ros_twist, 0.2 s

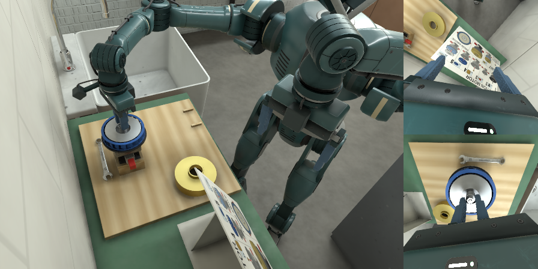R 545 -297 205, -1 1 -100, -19 -98 -1, 21. L 471 134 413, 0 0 -100, 0 100 0, 110. Base. Camera 866 233 839, -52 -40 -75, -66 74 6

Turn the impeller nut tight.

right_twist: {linear: {x: 0.000, y: 0.000, z: 0.000}, angular: {x: 0.00, y: -0.01, z: 0.02}}
right_gripper: {position: 0.021}
left_twist: {linear: {x: 0.000, y: 0.000, z: 0.000}, angular: {x: 0.00, y: 0.00, z: 0.00}}
left_gripper: {position: 0.110}
cmd_vel: {linear: {x: 0.000, y: 0.000}, angular: {z: 0.00}}
